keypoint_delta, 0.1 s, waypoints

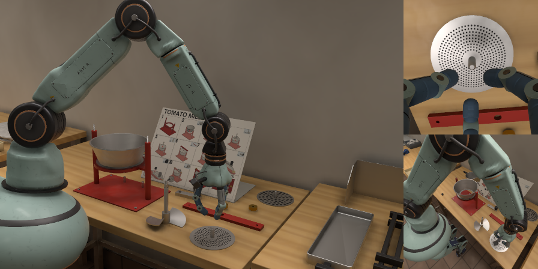R 49 527 1054, 0 100 0, -38 0 92, 32, tips 0 -23 147, 21 12 146, -21 12 146. Base. Camera 616, 1 27 96, 100 -3 0

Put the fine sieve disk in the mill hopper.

R499505501499499503502499495t500502500i498499500m502499500 B501500500
